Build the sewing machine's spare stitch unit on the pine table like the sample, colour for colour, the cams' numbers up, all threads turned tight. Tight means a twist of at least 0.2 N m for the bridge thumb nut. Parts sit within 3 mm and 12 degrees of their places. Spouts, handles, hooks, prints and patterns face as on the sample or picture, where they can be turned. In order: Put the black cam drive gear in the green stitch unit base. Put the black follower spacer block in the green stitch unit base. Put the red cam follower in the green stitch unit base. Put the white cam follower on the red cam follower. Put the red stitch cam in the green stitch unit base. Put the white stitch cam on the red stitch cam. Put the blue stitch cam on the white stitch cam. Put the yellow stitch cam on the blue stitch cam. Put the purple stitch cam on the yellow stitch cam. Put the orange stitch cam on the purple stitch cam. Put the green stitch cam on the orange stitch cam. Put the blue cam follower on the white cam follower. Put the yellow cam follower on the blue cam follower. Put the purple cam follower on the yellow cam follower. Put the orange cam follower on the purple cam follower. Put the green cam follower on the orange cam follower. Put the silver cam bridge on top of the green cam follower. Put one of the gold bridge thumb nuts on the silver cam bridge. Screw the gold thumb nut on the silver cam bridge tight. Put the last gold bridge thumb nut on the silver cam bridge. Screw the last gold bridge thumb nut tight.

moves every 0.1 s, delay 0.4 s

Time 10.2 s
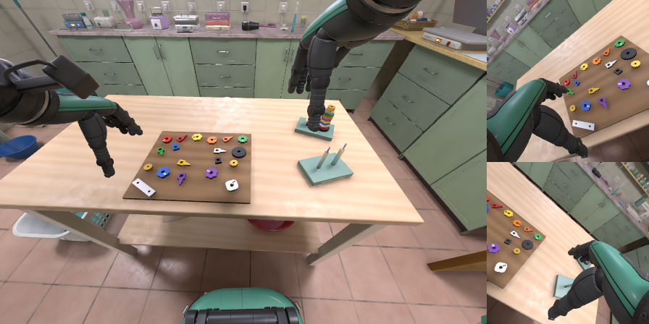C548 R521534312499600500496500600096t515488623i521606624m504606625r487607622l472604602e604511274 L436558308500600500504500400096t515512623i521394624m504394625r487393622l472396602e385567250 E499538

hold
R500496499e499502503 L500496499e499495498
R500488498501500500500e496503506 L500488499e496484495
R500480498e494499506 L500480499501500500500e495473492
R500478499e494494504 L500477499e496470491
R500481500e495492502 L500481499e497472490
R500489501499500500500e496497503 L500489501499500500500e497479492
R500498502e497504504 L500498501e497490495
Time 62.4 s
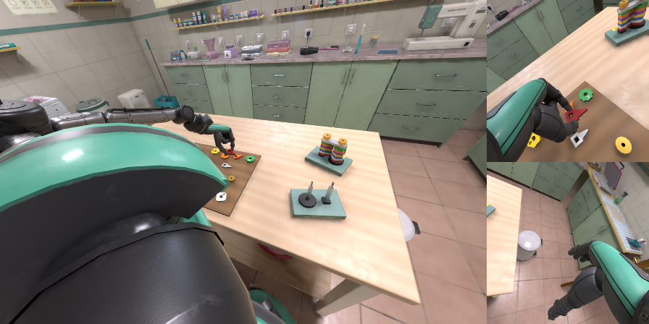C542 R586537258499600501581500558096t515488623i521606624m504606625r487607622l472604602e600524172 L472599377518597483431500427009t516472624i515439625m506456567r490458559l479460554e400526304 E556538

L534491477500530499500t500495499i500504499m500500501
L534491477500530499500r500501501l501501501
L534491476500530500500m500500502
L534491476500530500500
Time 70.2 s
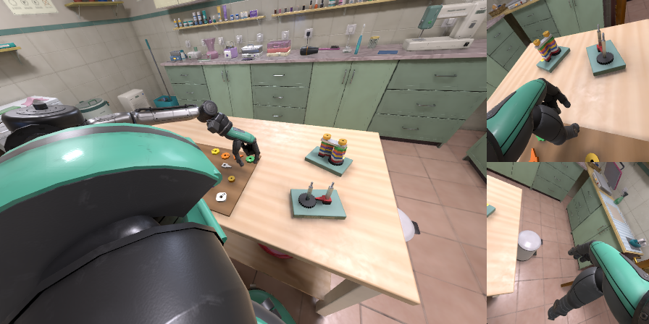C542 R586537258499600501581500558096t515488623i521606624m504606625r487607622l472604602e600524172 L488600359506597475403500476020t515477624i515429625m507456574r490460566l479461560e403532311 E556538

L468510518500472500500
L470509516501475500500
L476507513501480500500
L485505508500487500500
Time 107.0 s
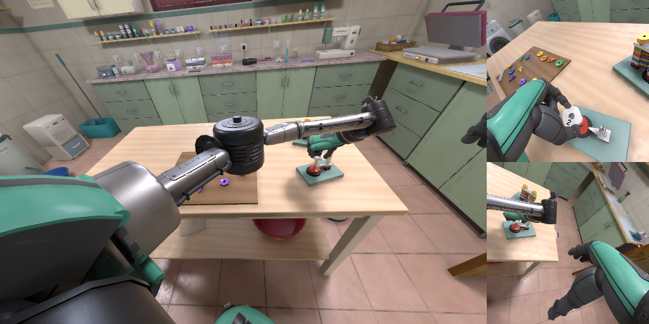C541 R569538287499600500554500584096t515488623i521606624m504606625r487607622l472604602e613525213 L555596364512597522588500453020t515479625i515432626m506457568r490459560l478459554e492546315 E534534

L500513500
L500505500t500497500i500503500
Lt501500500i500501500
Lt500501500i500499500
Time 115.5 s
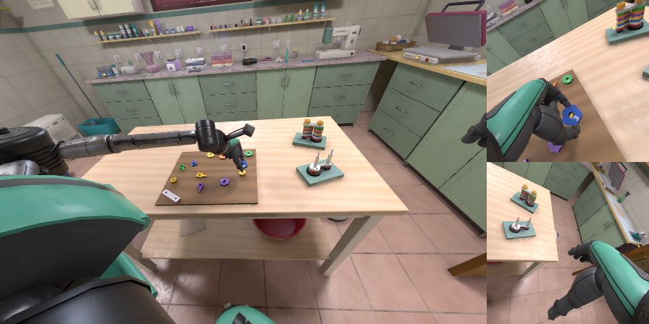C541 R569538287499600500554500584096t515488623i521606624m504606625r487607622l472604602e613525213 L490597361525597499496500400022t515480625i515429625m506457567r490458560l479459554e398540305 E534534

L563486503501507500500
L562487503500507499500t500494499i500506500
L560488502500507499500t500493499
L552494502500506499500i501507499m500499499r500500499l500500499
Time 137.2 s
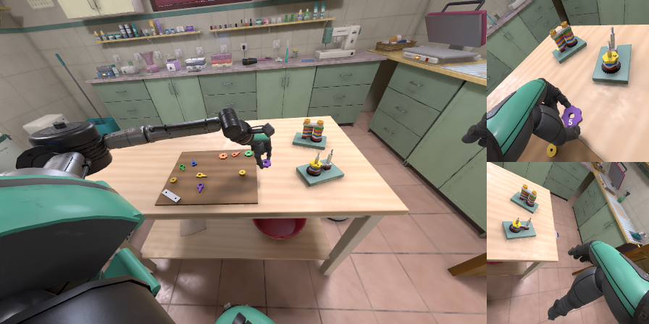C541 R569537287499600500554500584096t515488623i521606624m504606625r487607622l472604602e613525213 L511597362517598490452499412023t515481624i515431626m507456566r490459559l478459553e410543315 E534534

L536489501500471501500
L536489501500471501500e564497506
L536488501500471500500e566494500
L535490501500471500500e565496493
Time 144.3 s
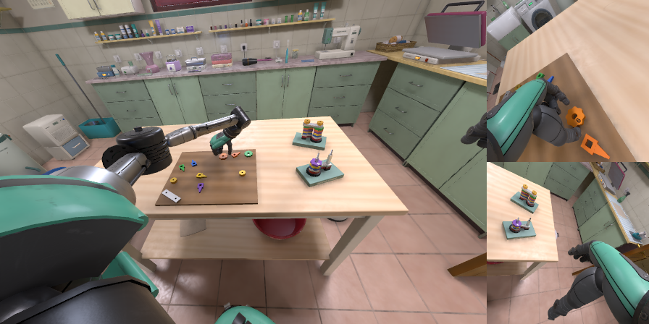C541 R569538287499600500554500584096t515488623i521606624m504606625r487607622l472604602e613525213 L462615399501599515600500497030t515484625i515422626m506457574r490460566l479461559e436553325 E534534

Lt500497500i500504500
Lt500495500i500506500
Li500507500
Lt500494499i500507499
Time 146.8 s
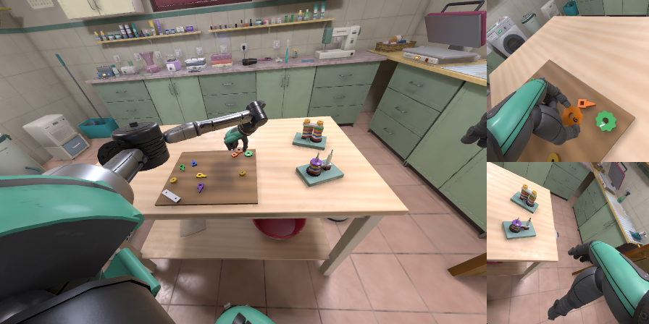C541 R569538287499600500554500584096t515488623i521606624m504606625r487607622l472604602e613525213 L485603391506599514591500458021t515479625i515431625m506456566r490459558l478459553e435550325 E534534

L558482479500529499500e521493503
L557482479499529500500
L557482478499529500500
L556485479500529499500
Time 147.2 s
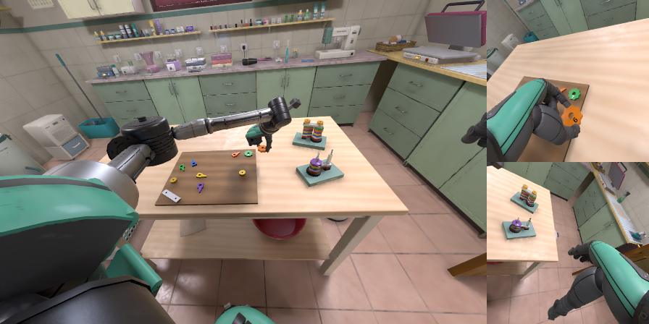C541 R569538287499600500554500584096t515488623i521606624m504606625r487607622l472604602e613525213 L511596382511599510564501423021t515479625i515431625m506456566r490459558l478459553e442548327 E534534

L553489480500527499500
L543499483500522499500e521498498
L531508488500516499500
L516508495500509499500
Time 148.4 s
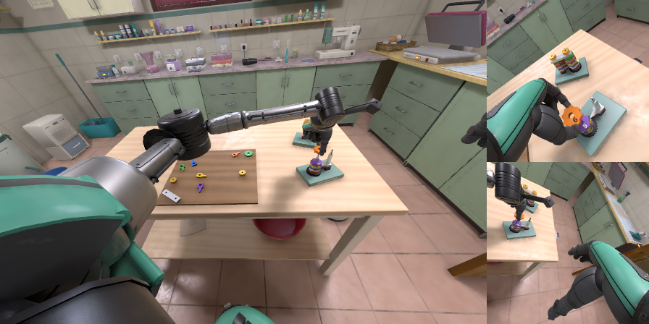C541 R569538287499600500554500584096t515488623i521606624m504606625r487607622l472604602e613525213 L556588365515599498490500401021t515479625i515431625m506456566r490459558l478459553e461545327 E534534

L500516500
L500513499
L500511499
L500511500
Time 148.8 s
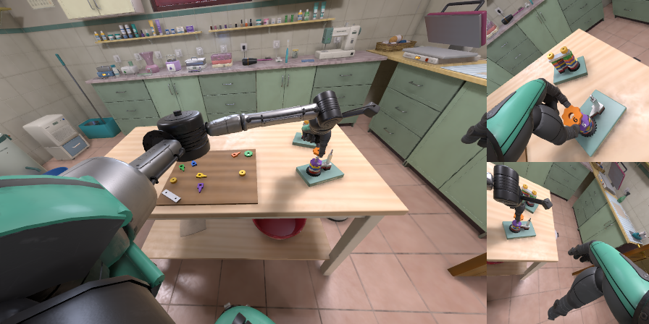C541 R569538287499600500554500584096t515488623i521606624m504606625r487607622l472604602e613525213 L556591365515599498488500401021t515479625i515431625m506456566r490459558l478459553e461547327 E534534

L500509500
L500506500t500495499i500505499m500500499r500499500
Lt500498500i500502500m500500499
Lt500501500i500499500m500500501r500501500
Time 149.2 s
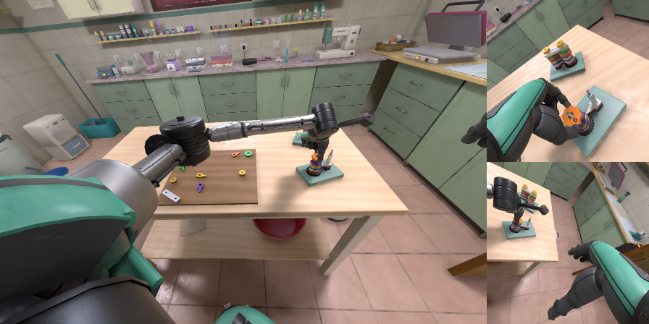C541 R569538287499600500554500584096t515488623i521606624m504606625r487607622l472604602e613525213 L556597365515599498488500401021t515479625i515431625m506456566r490459558l478459553e461550326 E534534

Lt500501500i500499500m500500501r500501500
Lt500502500i500498500
L499500500t500502500i500498500
Lt500504500i500495500m500500501r500500501l500500501
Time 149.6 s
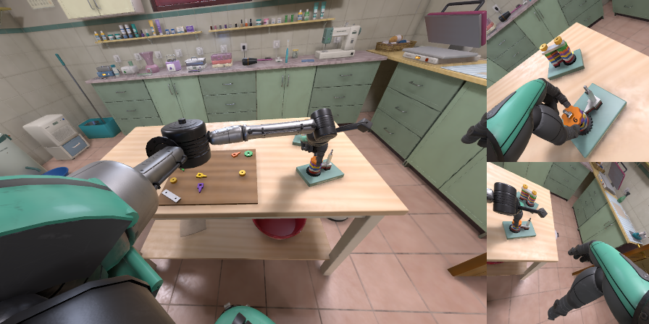C541 R569538287499600500554500584096t515488623i521606624m504606625r487607622l472604602e613525213 L556600365515599498488499401021t515479625i515430625m506456565r490459558l478459553e461551326 E534534

Lt500502500m500501504r500500502
Lm500501505r500499504l501503503
Lm500500505r500499504l501502504
Lm500500504r500500504
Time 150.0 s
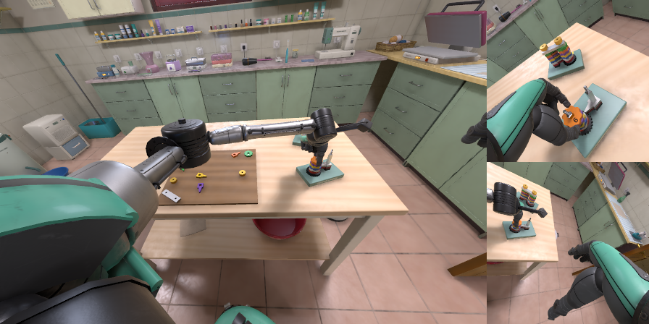C541 R569538287499600500554500584096t515488623i521606624m504606625r487607622l472604602e613525213 L556600365515599498488500401025t515481625i515428625m506456566r490460558l479459553e461551326 E534534

Lr500500502l500500502
Lr500500502l500500502
Lr500500502
Ll500500502
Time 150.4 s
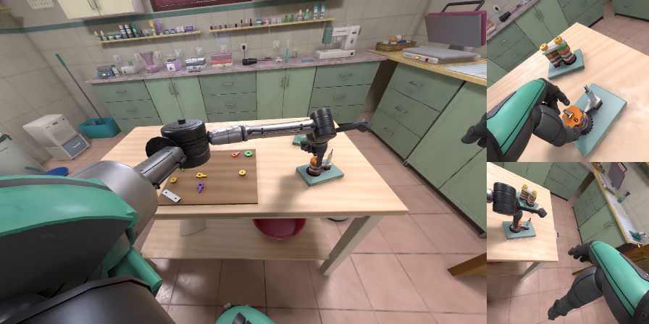C541 R569538287499600500554500584096t515488623i521606624m504606625r487607622l472604602e613525213 L556600365515599498488500401028t515484625i515424625m506457571r490459562l479461556e461551326 E534534

L500497500
L500486500
L498474501t500502500i500497500e498487503
L488472506t500503500e489485504
L475478513500499501500
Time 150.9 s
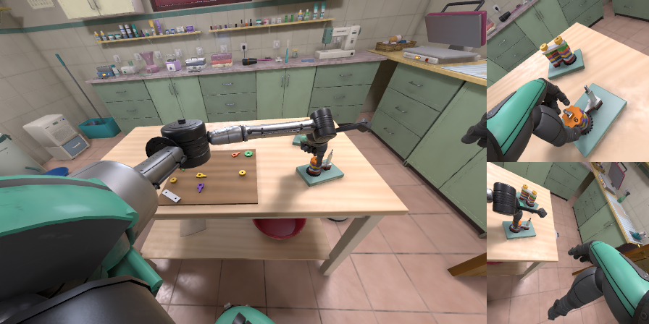C541 R569538287499600500554500584096t515488623i521606624m504606625r487607622l472604602e613525213 L556600365515599498488500401028t515484625i515424625m506457574r490459566l479461559e461551326 E534534

L461494521500498501500
L453510526500497502500
L450518528500497502500
L450519528500497502500e463501497
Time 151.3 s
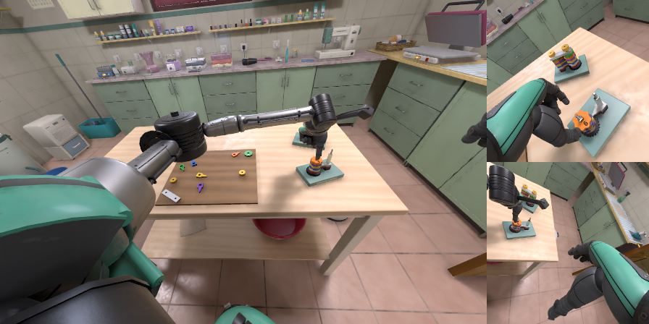C541 R569538287499600500554500584096t515488623i521606624m504606625r487607622l472604602e613525213 L552591367515599498489500401031t515485625i515421625m506457574r490459566l479461560e459547327 E534534

L449519527500497501500e466500496
L450518527500497501500e467501494
L450518527500497502500e471502493
L450519527500497502500e474501492
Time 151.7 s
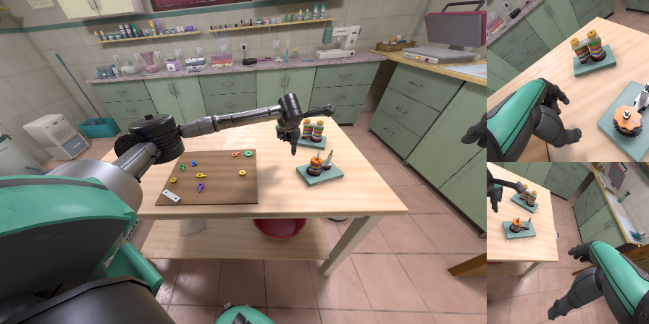C541 R569538287499600500554500584096t515488623i521606624m504606625r487607622l472604602e613525213 L533594378513599499493500400032t515486625i515421625m506457574r490459566l479461560e445547327 E534534

L452518527501497502500
L455516525501497501500
L462514520500498501500
L471510516500498501500
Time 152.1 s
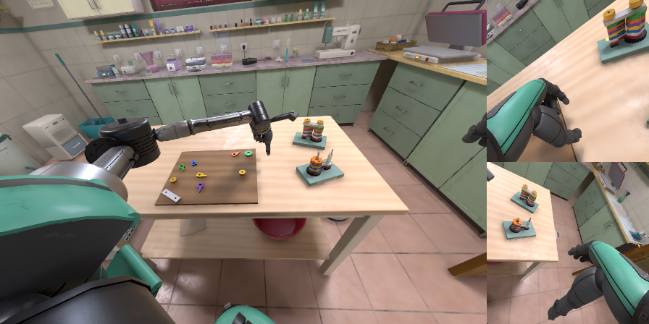C541 R569537287499600500554500584096t515488623i521606624m504606625r487607622l472604602e613525213 L511602389511599499497500400032t515486625i515421625m506457574r490459566l479461560e430547324 E534534

L484506509
hold
hold
hold
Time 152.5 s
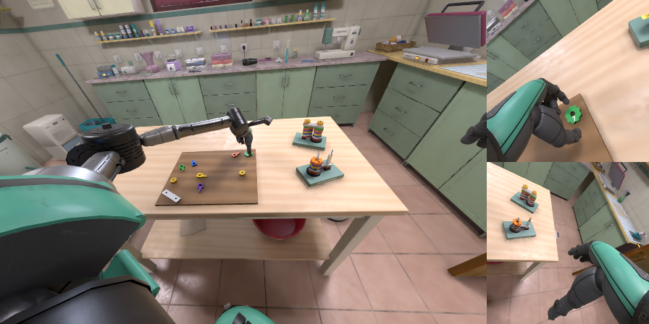C541 R569538287499600500554500584096t515488623i521606624m504606625r487607622l472604602e613525213 L493610399509600500500500400032t515486625i515421625m506457574r490459566l479461560e422549321 E534534

hold
L504505504
L507512507
L506516506
L502514503
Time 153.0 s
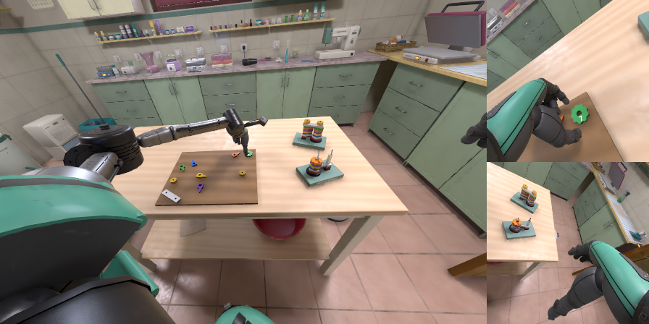C541 R569538287499600500554500584096t515488623i521606624m504606625r487607622l472604602e613525213 L490611400509600500501500400032t515486625i515421625m506457574r490459566l479461560e421549321 E534534

L500510501
L500506500
hold
hold
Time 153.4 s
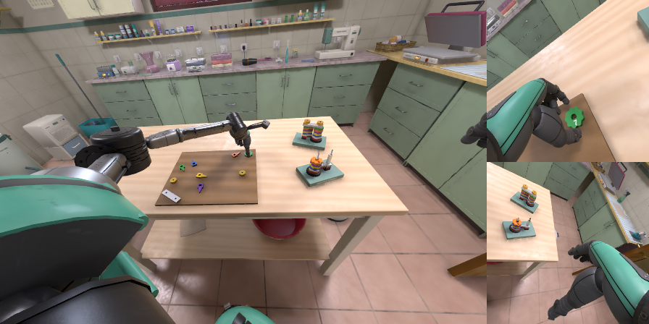C541 R569538287499600500554500584096t515488623i521606624m504606625r487607622l472604602e613525213 L492616402509600500501500400032t515486625i515421625m506457574r490459566l479461560e425551322 E534534

Lt500496500i500503500
Lt500494500i500505500
Li500505500
Lt500495500i500505500
Lt500495500i500505500
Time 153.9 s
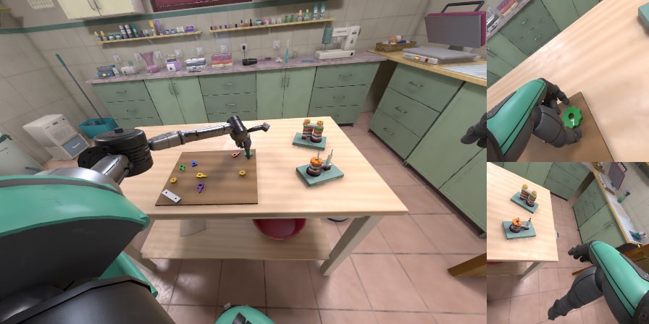C541 R569538287499600500554500584096t515488623i521606624m504606625r487607622l472604602e613525213 L492618403509600500501500400032t515486625i515421625m506457574r490459566l479461560e426552322 E534534

Lt500495500i500506500
Lt500495500i500506500
Lt500496499i500504499l500500499
Lt501493498i501507498m500500497r500500497l501500497
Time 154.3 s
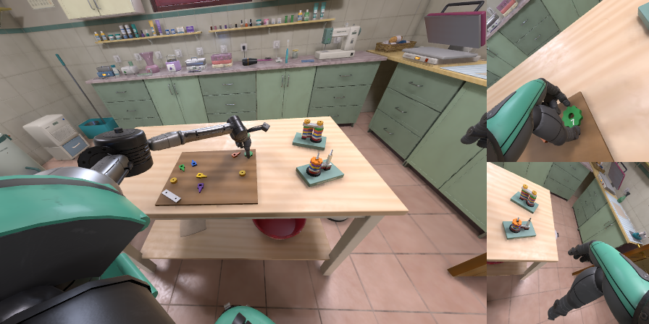C541 R569538287499600500554500584096t515488623i521606624m504606625r487607622l472604602e613525213 L492618403509600500501500400024t515481625i515426626m506457574r490459566l479461560e426552322 E534534

hold
Lt501491499i501508499m500500497r500500497
Lm500500497r500500497l500500498
hold
L500498500m500500497r500500497l500500498
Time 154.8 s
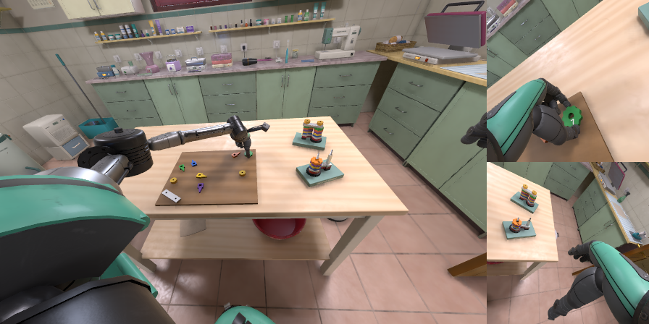C541 R569538287499600500554500584096t515488623i521606624m504606625r487607622l472604602e613525213 L492618403509600500501500400022t515479624i515429625m506457572r490459564l479461558e425552322 E534534

L502488499
L506476496500499500500i501509498m500500497r500499498l500499498e499490502
L519472488500498500500e504488504
L533474480500496500500e513493506
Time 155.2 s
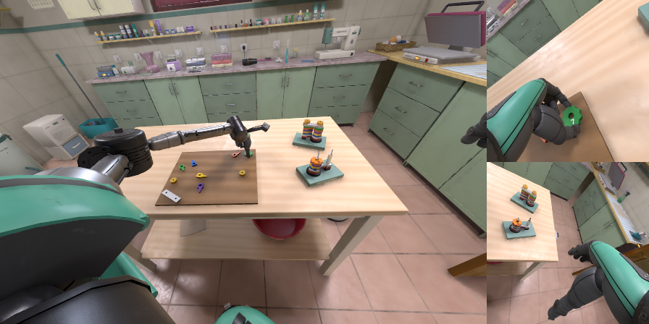C541 R569538287499600500554500584096t515488623i521606624m504606625r487607622l472604602e613525213 L492618403509600500501500400021t515479625i515429626m506457569r490459561l479461555e425552322 E534534

L542476475500495500500
L546477473500494500500
L547477472500494500500
L547478471500494500500
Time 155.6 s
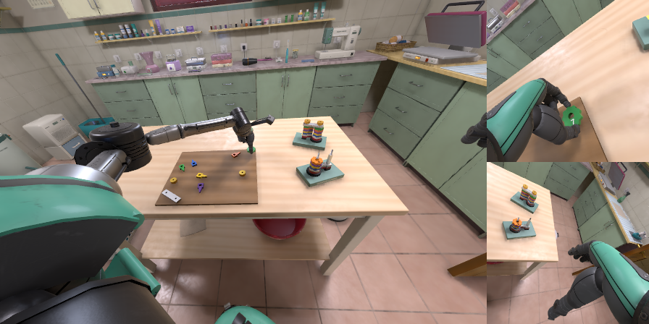C541 R569538287499600500554500584096t515488623i521606624m504606625r487607622l472604602e614525213 L498609399509600501504500400021t515479625i515429625m506457566r490459559l479460553e426548323 E534534

L546478471499494500500e539494506
L547477472499494500500e542491504
L546477472500494501500e544492501
L546479471500494501500e546493498
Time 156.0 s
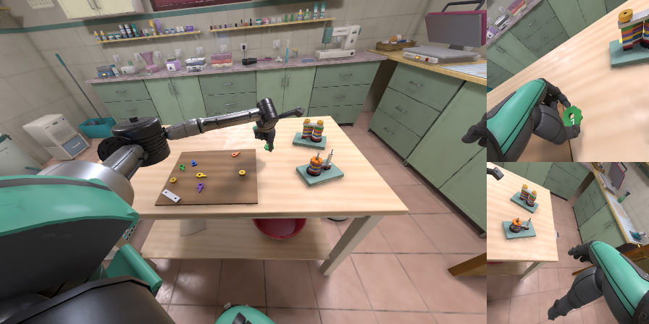C541 R569538287499600500554500584096t515488623i521606624m504606625r487607622l472604602e613525213 L517599388509600501512500401021t515479625i515429625m506457565r490459559l479460553e436548326 E534534

L545483472500494500500e546495494
L542489474500495500500e544496491
L534499479500496500500e536498491
L525508485500497500500
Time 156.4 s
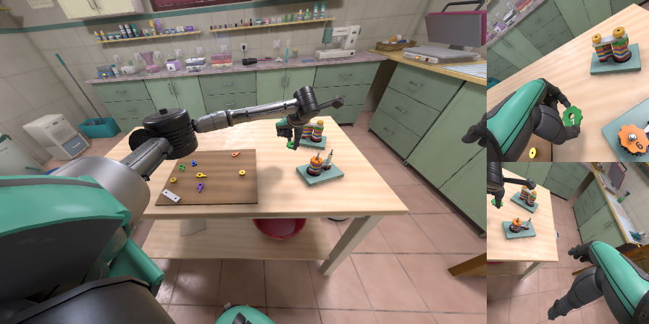C541 R569538287499600500554500584096t515488623i521606624m504606625r487607622l472604602e613525213 L537589376508600502522500402021t515479625i515429625m506457565r490459559l479460553e453545328 E534534

L513508492
hold
hold
hold
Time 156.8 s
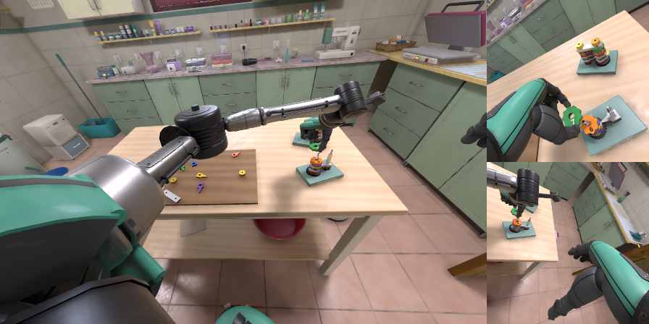C541 R569538287499600500554500584096t515488623i521606624m504606625r487607622l472604602e613525213 L554587366508600502528500404021t515479625i515429625m506457565r490459559l479460553e472543325 E534534

hold
hold
L500502500
L500506501500501500500
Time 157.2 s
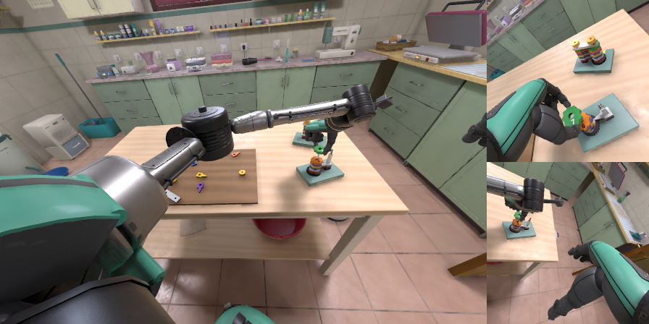C541 R569537287499600500554500584096t515488623i521606624m504606625r487607622l472604602e613525213 L556588365508600502529500404021t515479625i515429625m506457565r490459559l479460553e475544323 E534534

L500513501
L499517500t500492499i501508499m500499500r499499499l500499499
L500515499
L500511500
L500509500
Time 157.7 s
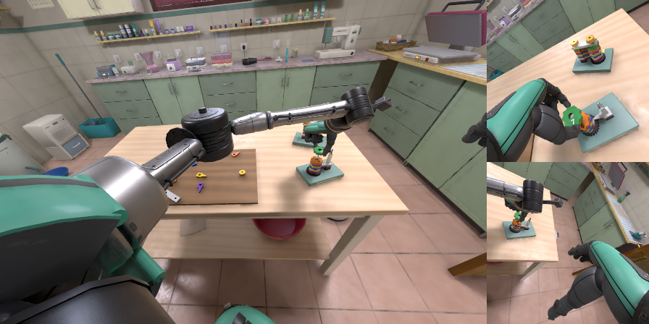C541 R569537287499600500554500584096t515488623i521606624m504606625r487607622l472604602e613525213 L556590365508600502528500404021t515479625i515429625m506457565r490459559l479460553e475545324 E534534

L500508500t500494499i501506499
Lt500498500i500502500
Lt500501500i500499500
Lt500501500i500499500
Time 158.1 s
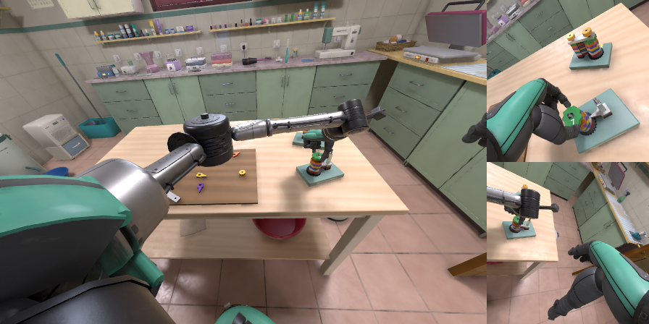C541 R569537287499600500554500584096t515488623i521606624m504606625r487607622l472604602e613525213 L556596365508600502528500404022t515479625i515429626m506456565r490458558l478459552e475548323 E534534

Lt500502500i500498500
Lt500502500i500498500
Lt500505500i500494500m500500501r500501501l500501501
Lm500501505r500500502l500500503
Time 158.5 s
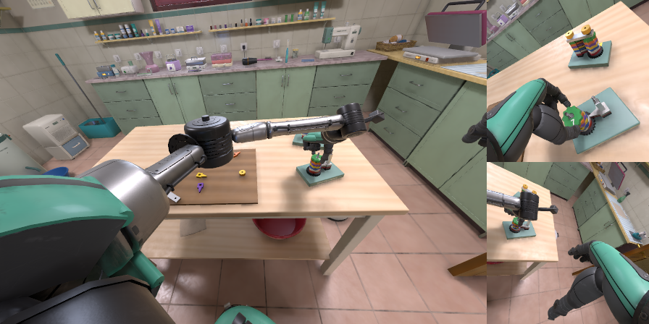C541 R569537287499600500554500584096t515488623i521606624m504606625r487607622l472604602e613525213 L556598365508600502528500404024t515480625i515428626m506456565r490458558l478459552e475549323 E534534

Lt500502499m500500506r500500502l500500503
Li500499499m500500506r501503504l500500503
Lm500500504r501502504
Ll500500502
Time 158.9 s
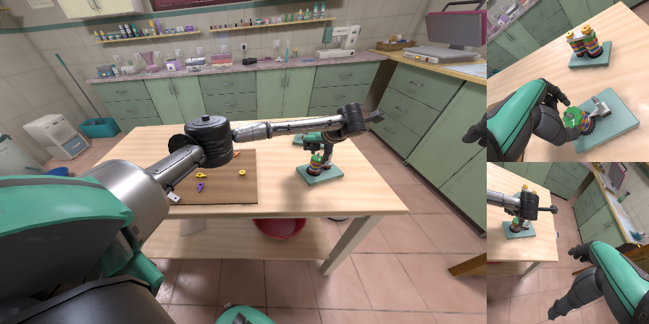C541 R569537287499600500554500584096t515488623i521606624m504606625r487607622l472604602e613525213 L556598365508600502528500404029t515484625i515423626m506456566r490458559l478459553e475549323 E534534

Lr500499503l501501503
Lm500500501
Ll501501502
L500498500
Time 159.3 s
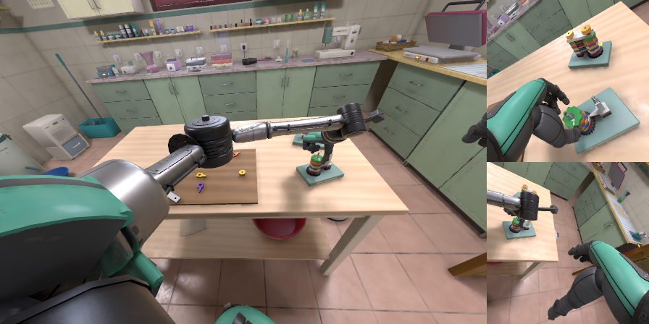C541 R569537287499600500554500584096t515488623i521606624m504606625r487607622l472604602e613525213 L556598365508600502528500404031t515485624i515422625m506456573r491460563l478460556e475549323 E534534

L500489500
L500478500
L500468500e499484502
L499464500e499481502
L499466499
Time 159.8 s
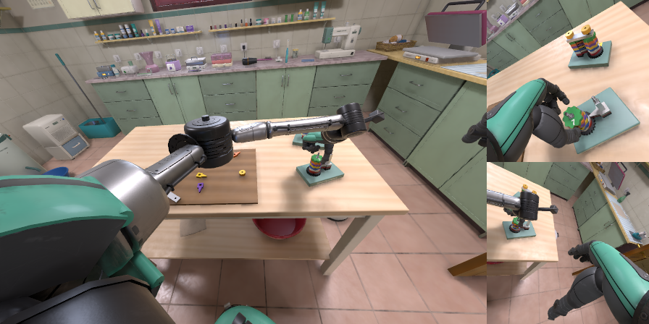C541 R569537287499600500554500584096t515488623i521606624m504606625r487607622l472604602e613525213 L556597365508600502528500404031t515485624i515421625m506457574r490460566l479461559e475548323 E534534

L500473499
L501485499
L500494500
hold
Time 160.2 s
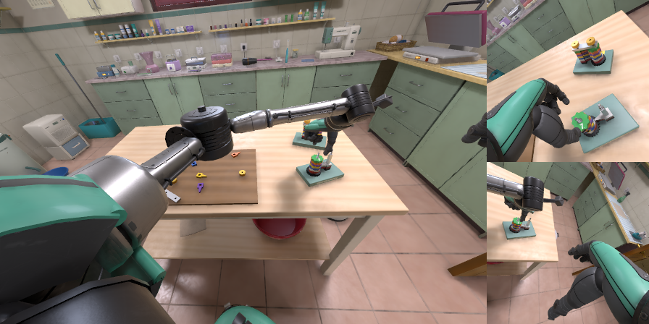C541 R569538287499600500554500584096t515488623i521606624m504606625r487607622l472604602e613525213 L556586365508600502528500404031t515485624i515421625m506456574r490460566l479461560e475543324 E534534

hold
B500502504
B500509515
B500519531
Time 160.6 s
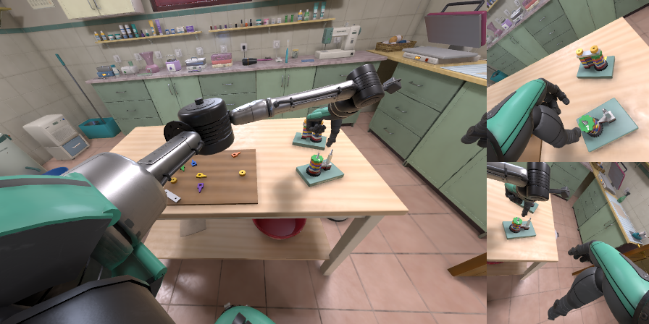C541 R569538287499600500554500584096t515488623i521606624m504606625r487607622l472604602e613525213 L556578365508600502528500404031t515485624i515421625m506456574r490460566l479461560e475540324 E534534

B500529547
B500536559
B499541566
B499543569
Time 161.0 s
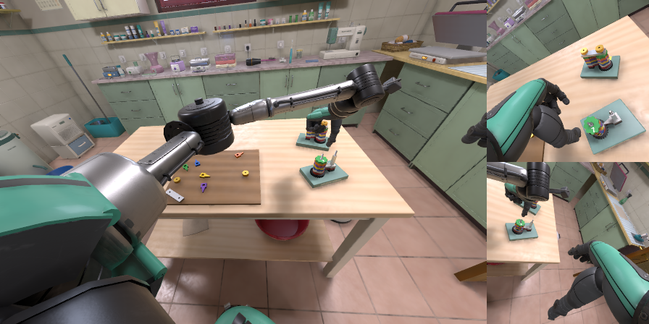C541 R569538287499600501554500584096t515488623i521606624m504606625r487607622l472604602e613525212 L556578365507600502528500404031t515485624i515421625m506456574r490460566l479461560e476540324 E534534

B499541568
B499537563
B499532553
B500524540
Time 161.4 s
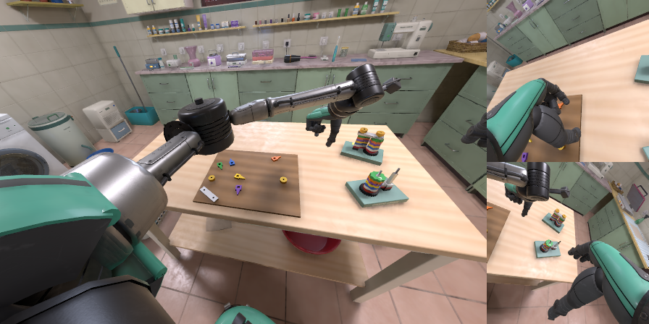C541 R569538287499600500554500584096t515488623i521606624m504606625r487607622l472604602e615525208 L556579365508600502528500404031t515485624i515421625m506456574r490460566l479461560e480540322 E534534

L502499498 B500514524
B501506511
B505505512
B512511526
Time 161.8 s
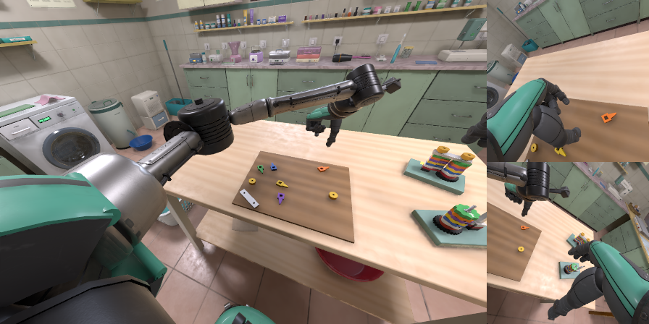C541 R569538287500600500554500584096t515488623i521606624m504606625r487607622l472604602e615525210 L556578365508600502528499404031t515485624i515421625m506456574r490460566l479461560e479540323 E534534

B518520544
B523527557
B526531565
B528533569
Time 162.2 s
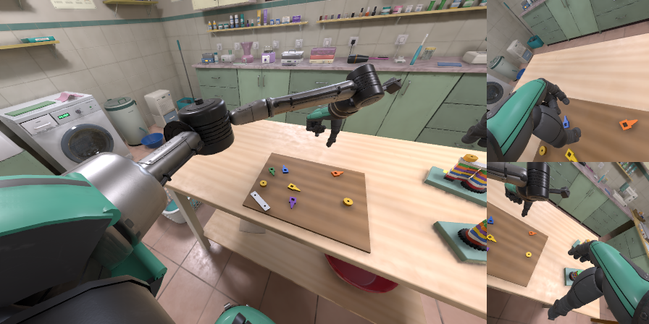C540 R569538287499600501554500584096t515488623i521606624m504606625r487607622l472604602e613525213 L556578365508600502528500404031t515485624i515421625m506456574r490460566l479461560e476540325 E534534

B527532568
B525529563
B521524555
B516519543
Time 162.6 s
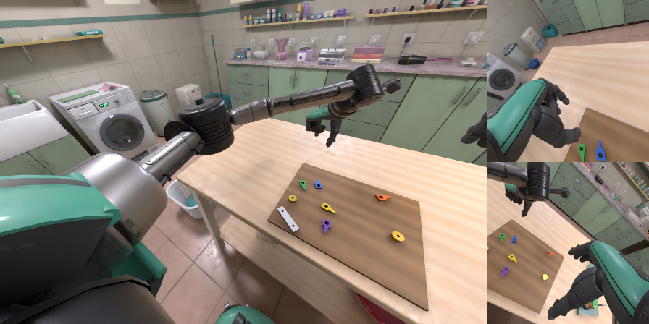C541 R569538287499600500554500584096t515488623i521606624m504606625r487607622l472604602e614525207 L556579365508600502528499404031t515485624i515421625m506456574r490460566l479461560e479540321 E534534

B510512527
hold
hold
hold
